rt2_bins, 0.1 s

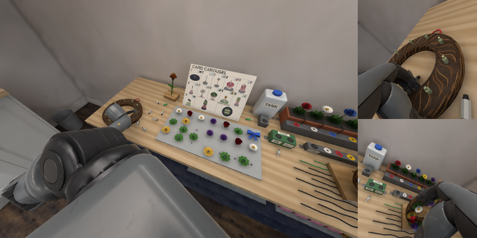R 520 -310 420, 0 0 -100, 100 0 0, 96, tips 17 -13 122, 29 106 123, 6 107 125, -18 107 121. L 210 664 23, 1 0 -100, -20 -98 0, 51, tips 17 -12 124, 26 -78 125, 6 -81 125, -14 -43 56. Base. Head 45 50. Camera 106 56 649, 45 45 -77, 71 -71 0

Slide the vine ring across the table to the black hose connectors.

0 128 128 128 128 128 128 0 128 128 128 128 128 128 128 128 128 128 128 128 128 128 128 128 128 128 154 126 134 128 128 125 128 128 124 128 128 128 128 128 128 128 128 128
